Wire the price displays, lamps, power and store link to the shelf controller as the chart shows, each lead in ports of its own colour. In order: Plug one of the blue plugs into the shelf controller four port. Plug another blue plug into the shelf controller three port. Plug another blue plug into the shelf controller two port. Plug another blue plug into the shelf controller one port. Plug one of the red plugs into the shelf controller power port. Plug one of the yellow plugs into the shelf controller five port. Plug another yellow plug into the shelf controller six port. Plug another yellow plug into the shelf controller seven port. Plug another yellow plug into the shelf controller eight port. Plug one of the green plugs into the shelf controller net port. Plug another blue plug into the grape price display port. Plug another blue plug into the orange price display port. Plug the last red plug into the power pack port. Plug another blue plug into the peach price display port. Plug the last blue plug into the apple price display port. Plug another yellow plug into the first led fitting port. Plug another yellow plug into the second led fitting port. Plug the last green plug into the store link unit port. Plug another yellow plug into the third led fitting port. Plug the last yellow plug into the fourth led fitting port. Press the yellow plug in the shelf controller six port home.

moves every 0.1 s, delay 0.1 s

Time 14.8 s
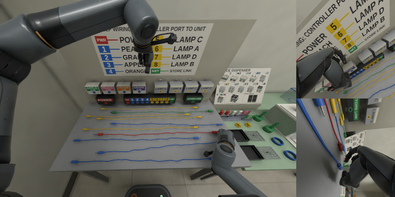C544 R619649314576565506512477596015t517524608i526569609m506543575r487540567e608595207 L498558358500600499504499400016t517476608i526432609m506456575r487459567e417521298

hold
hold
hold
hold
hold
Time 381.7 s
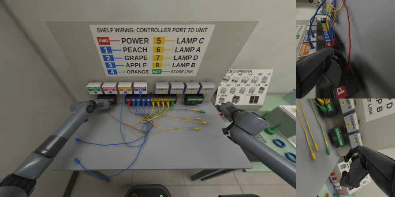C544 R613620341552581528475483595015t517524608i526569609m506543574r487540566e622578219 L418642376480562575402491481003t516468608i525442610m506455563r486458557e395603250

R501500499 L501498498t500502500i500498500
L503494495t500503500i500497500
L504487490t501508501i501491499m500501504r500501504e498501491
L505481484t501506500m500502507r500502506e496500487
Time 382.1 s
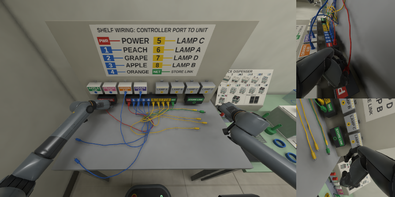C544 R614620341552581528475483595015t517524608i526569609m506543574r487540566e622578219 L418641375480563575402491481006t516470608i525440610m506455563r486458557e394603249

L505475476m500501508r500502506e492497480
L503471469500499499500m500500506r500501505e490495473
L499476464499495497500t501500500m500499505r500500504e494499466
L494483463499489495500m500500503
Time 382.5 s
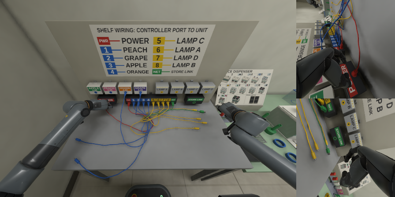C544 R614620341552581528475483595015t517524608i526569609m506543574r487540566e622578219 L420630365479563575402491480016t517476608i526432609m506457572r487460564e392602240

L488492466499482493500
L483499470499477491500r500500501
L480503472499475490500
L480503473499474490500e538523469
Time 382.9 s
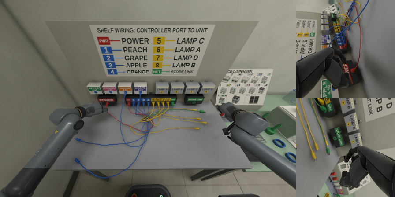C544 R614620341552581528475483595015t517524608i526569609m506543574r487540566e622578219 L415626349468566568410501457016t517476608i526431609m506456574r487460566e396607223

L480503472498474491500e542522473
L479504472498474491500
L479503472498474490500
L479504472498474490500
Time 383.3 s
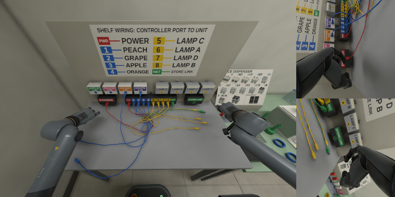C544 R614620341552581528475483595015t517524608i526569609m506543574r487540566e622578219 L406628336455573551434511426016t517476608i526431609m506456574r487460567e413615210

L478504472499474491500
L479504472498474491500e533505489
L479504473498475490500e518500489
L479504475498476491500e508498489
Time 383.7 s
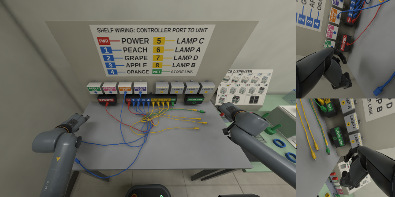C544 R614620341552581528475483595015t517524608i526569609m506543574r487540566e622578219 L396629322451582530470517406016t517476608i526431609m506456574r487460567e429619204

L484503480498481493500e506499493
L490502487499488496500e502499495
L495501494499494498500e499499497
Le498500499
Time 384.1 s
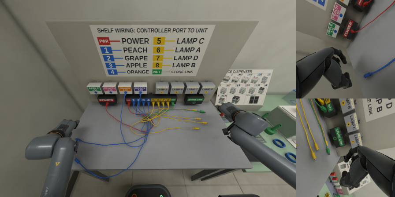C544 R614620341552581528475483595015t517524608i526569609m506543574r487540566e622578219 L390631312453587515499517401016t517476608i526431609m506456574r487460567e431618200

L500500500
hold
hold
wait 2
L500507500501499504500
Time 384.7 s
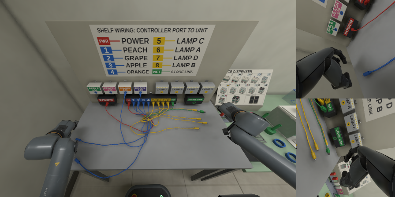C544 R614620341552581528475483595015t517524608i526569609m506543574r487540566e622578219 L389631312454588514501516401016t517476608i526431609m506456574r487460567e431618200

L499515500502499508500e507496489
L499526499504499514500e507493482
L499535498505499519500e514494482
L500536498505499518500e518497488
